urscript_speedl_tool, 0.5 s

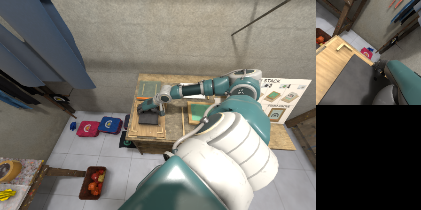R -56 668 359, 3 100 0, -100 3 6, 96, tips 14 -18 119, 21 116 118, 4 116 120, -12 117 115, -28 107 100. Base. Head -41 57. Camera 734, 0 84 54, 100 0 0

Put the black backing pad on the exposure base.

speedl(in_tool([0.011, 0.008, 0.006, 0.00, 0.00, 0.00]), a=5)
rq_move(0)
set_thumb([0.002, 0.003, 0.000])
set_index([0.000, 0.000, 0.000])
set_middle([0.000, 0.000, 0.000])
set_ring([0.000, 0.000, 0.000])
set_little([0.000, 0.000, 0.000])
set_base([0.000, 0.000, 0.000])
set_head([0.00, 0.00])
